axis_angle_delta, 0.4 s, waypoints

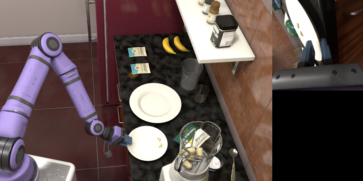R 555 -472 25, 14 -81 -56, -11 55 -83, 18. Camera -294 -615 1360, 66 9 -74, 19 -98 4

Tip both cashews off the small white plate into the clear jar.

position: 0.1 -0.4 0.0; rotation: -0.71 0.31 -0.63 0.1
